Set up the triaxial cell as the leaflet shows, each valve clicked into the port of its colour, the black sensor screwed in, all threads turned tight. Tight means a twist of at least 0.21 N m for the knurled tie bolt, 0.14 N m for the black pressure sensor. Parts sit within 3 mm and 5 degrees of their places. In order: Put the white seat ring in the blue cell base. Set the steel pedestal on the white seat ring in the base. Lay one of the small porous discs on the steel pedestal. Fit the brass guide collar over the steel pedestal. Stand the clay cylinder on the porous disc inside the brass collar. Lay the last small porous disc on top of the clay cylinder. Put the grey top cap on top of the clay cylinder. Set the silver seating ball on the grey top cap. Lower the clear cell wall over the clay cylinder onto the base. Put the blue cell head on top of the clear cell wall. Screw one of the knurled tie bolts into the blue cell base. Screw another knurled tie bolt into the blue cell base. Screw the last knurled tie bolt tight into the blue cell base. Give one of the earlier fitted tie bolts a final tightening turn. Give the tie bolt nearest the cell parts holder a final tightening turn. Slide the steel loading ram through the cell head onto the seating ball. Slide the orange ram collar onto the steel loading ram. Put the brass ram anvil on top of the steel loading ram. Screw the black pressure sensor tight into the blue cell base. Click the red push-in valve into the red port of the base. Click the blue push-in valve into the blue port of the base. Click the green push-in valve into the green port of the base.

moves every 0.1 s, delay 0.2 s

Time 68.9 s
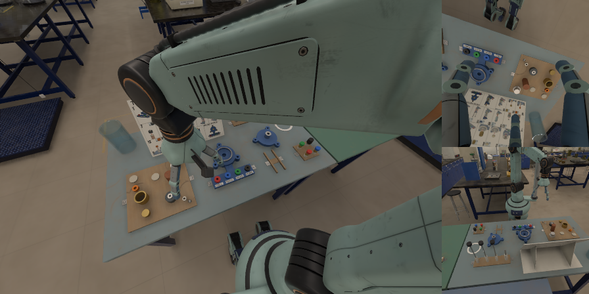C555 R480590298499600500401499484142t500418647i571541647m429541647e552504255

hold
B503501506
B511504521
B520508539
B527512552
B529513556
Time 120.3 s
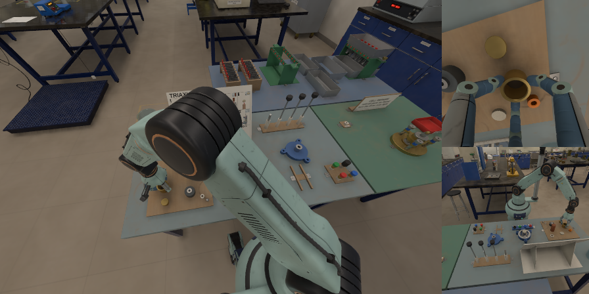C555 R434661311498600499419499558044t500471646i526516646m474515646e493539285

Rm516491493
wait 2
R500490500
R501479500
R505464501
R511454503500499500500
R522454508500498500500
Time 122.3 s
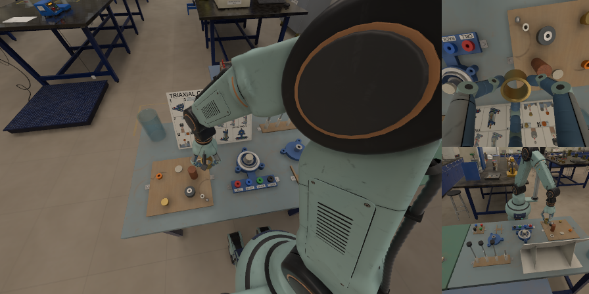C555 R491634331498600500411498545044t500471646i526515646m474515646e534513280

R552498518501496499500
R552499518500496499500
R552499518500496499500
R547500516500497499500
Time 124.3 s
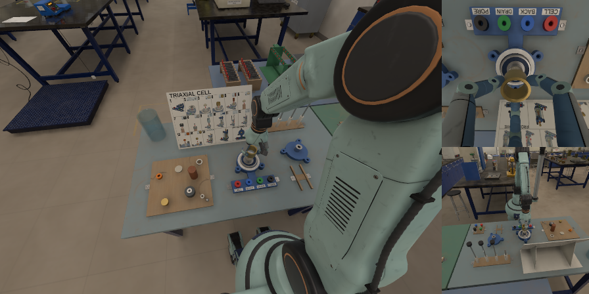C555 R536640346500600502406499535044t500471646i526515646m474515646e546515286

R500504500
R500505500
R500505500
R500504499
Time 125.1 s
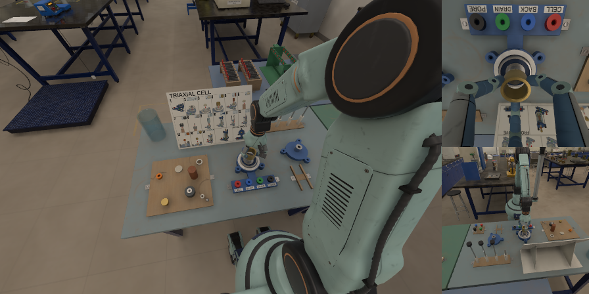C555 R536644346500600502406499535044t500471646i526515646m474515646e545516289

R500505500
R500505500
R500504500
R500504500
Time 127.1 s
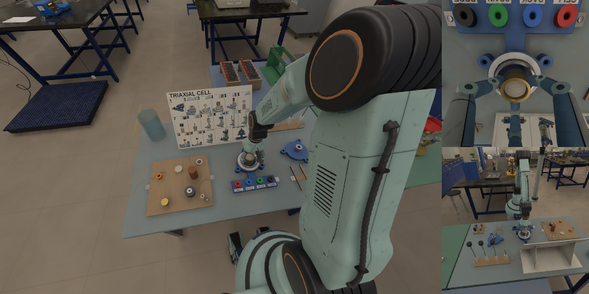C555 R536654346500600501406499535044t500471646i526515646m474515646e544521296

hold
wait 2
R500501499t500512496i485490494m515491494
Rt500506499i493495498m507496498
Rt500499500i501500500m499500500
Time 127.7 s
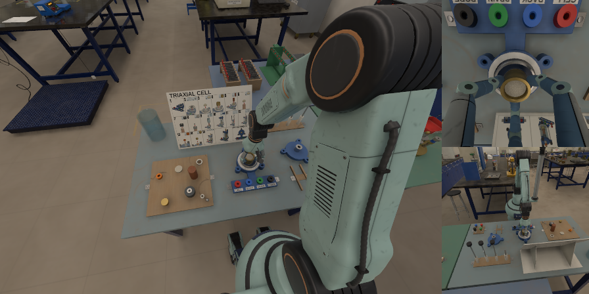C555 R536654346500600502406499535044t500471646i526515646m474515646e544521296

R500500500t500498500i502501500m498501500
Rt500496500i504502500m496502500
Rt500493500i506503500m495503500
hold
Rt500497500i502501500
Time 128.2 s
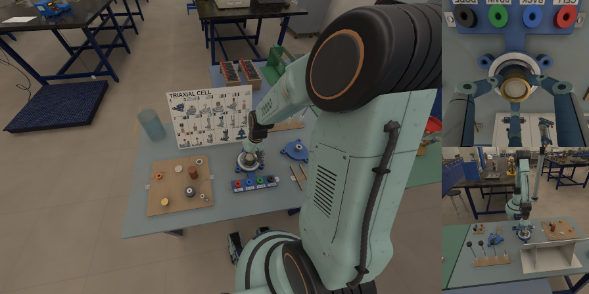C555 R536654346500600502406499535051t500467647i529517647m471517647e544521296

hold
hold
hold
R500494500
R500486500
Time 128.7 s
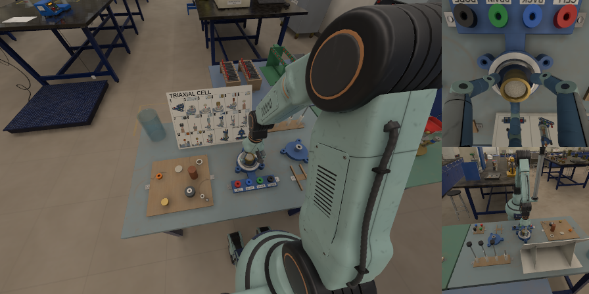C555 R536654346500600502406499535060t500462647i532519647m467519647e544521296

R497482499
R492483498
R480486494
R467488491
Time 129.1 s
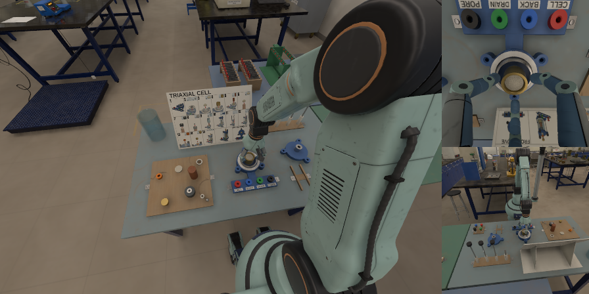C555 R534648346500600502406499535060t500462647i532519647m467519647e544517291

R457491488499499500500
R451492486
R450493486
R449494486
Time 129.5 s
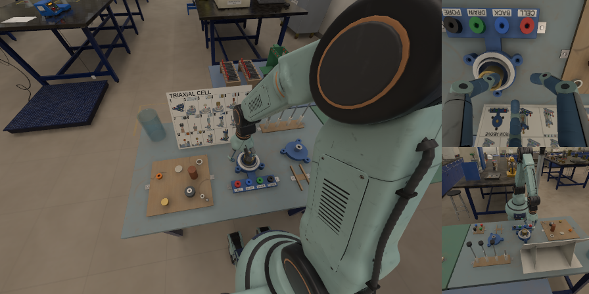C555 R516643340500600501406500535059t500462647i532519647m467519647e539516286

R448494485
R449494486
R450495486
R449496486
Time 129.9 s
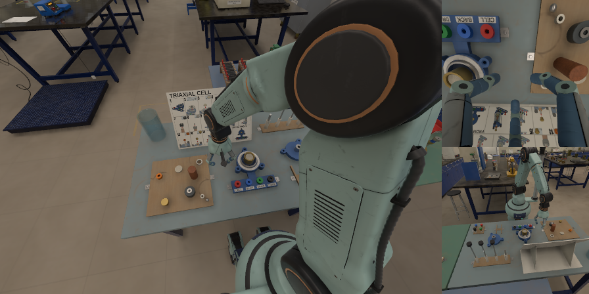C555 R494640334500600501406500535059t500462647i532519647m467519647e531516284

R451500486
R453506487
R466511491
R481514495
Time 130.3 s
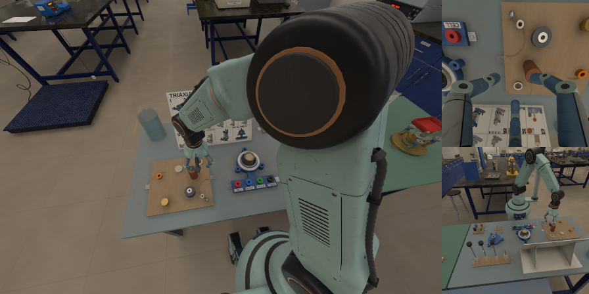C555 R472640328500600501406500535059t500462647i532519647m467519647e521520284

R493511498
hold
R501501500500500501500
hold
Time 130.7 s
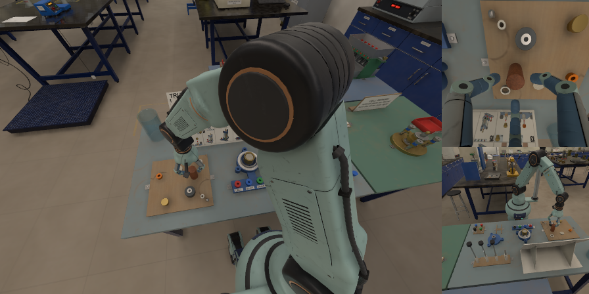C555 R467645326499600501406499535059t500462647i532519647m467519647e517522286

Rt500503500i498499500m502499500
R500505500t500504499i496498499m504498499
R500513500t500502500i499499500m501500500
R500518501t500504499i496498499m504498499
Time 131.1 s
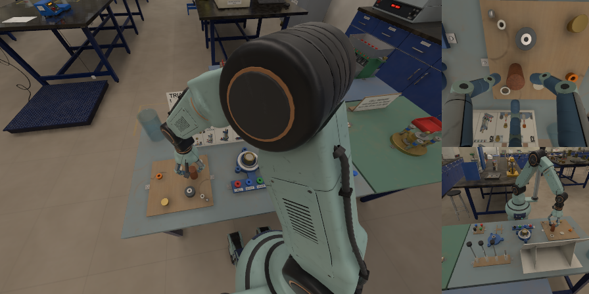C555 R467645326499600501406498535056t500464647i531518646m469518647e517523286

R500517501t500501500i500500501m501500500
R500512500
hold
R500501500
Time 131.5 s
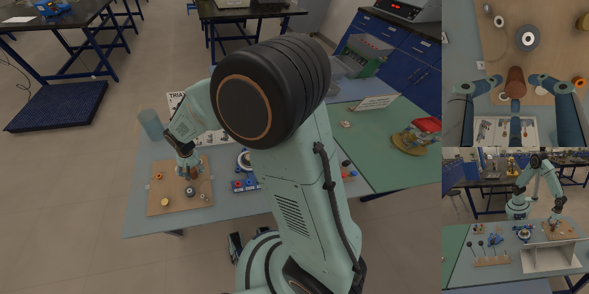C555 R467652326499600500406499535052t500467646i530517647m471517646e514526289

hold
Rt500502500i497498499m501499500
Rt500505500i495497499m503498500
hold
Rt500504500i496498500m503498500
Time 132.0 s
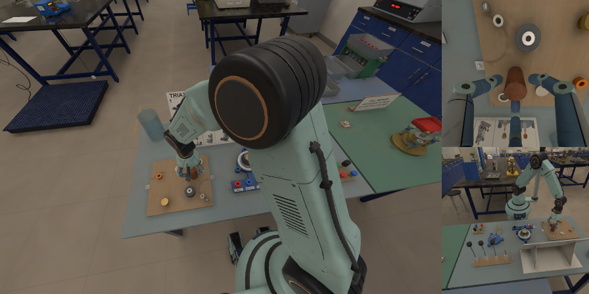C555 R467652327499600501406499535048t500469646i528516646m472516646e514526289

Rt500504500i496498500m503498500
Rt500504500i496498500m503498500
Rt500504500i496498500m503498500
Rt500499500i496498500m503498500
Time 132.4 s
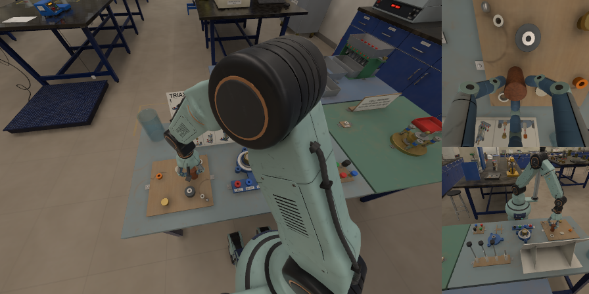C555 R467652326499600501406499535038t500474646i523513646m475514646e514526289

Rt500499500i501500500m503498500
Rm501500501
Rt500505499i495497498m504498499
Rt500508497i490494496m508496496
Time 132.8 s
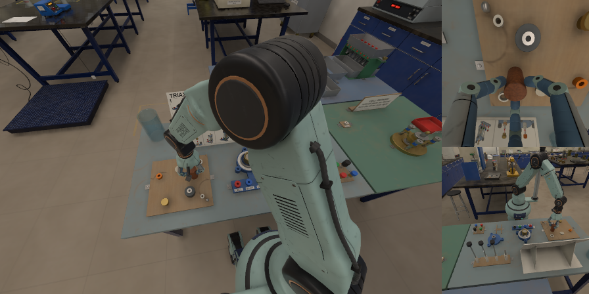C555 R467652327499600501406499535037t500473647i523513647m477513647e514526289

Rt500507498i492495497m506496497
Ri491495497m507496497
Rt500507498m508496497
hold
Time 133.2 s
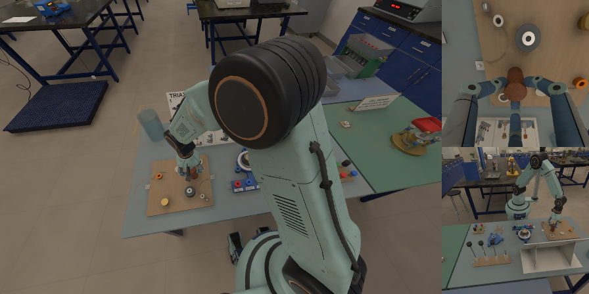C555 R467653326499600501406499535034t500476646i521512646m478512646e514526289

Ri491494496
Rm509495497
R502496500t500507497
R504490501i490494496m509495496
R514485504t500508497
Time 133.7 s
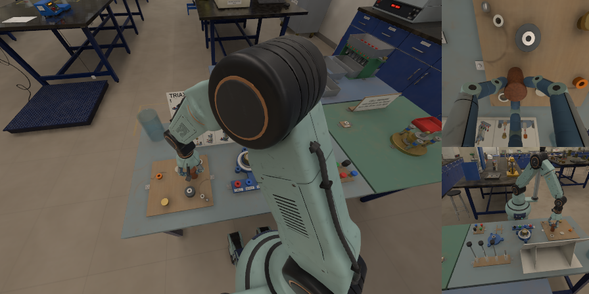C555 R467652326499600501406499535033t500476646i521512646m478512646e514526289

R526483507i489494495
R537483510499500500500t500509497i488493495m510494496
R544484512m511494495
R547484513500500500500
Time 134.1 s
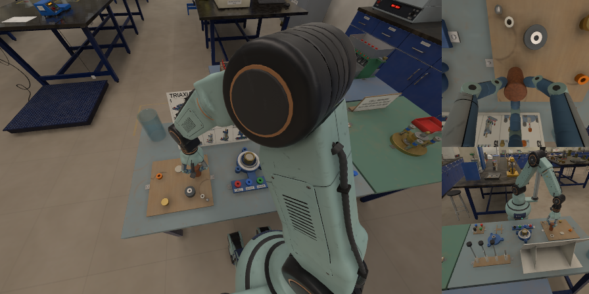C555 R476646329498600500406498535033t500476646i521512646m478512646e522521287

R547485513
R547486513
R547486514
R546486514
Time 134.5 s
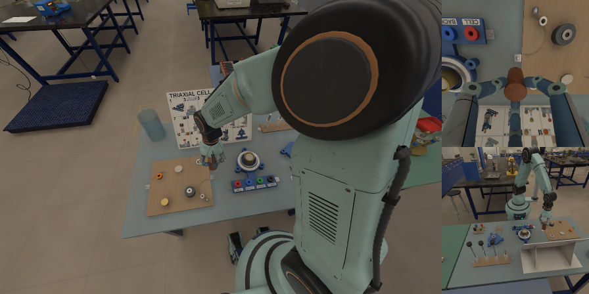C555 R496640335498600500406498535033t500476646i521512646m479512646e534515283

R548486513
R548486513
R547486513
R542489512
